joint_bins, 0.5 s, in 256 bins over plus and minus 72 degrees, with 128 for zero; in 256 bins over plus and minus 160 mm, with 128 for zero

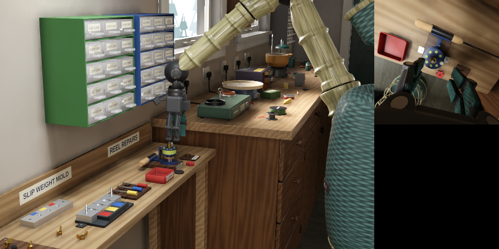R joints 159 18 -6 109 -20 -48 14, 667 -401 125, 1 -1 -100, -24 -97 1, 64. Torso joints 411. Camera 535 1450 606, 5 -97 -23, -100 -5 1

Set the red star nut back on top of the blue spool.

130 134 124 140 118 138 115 145 128
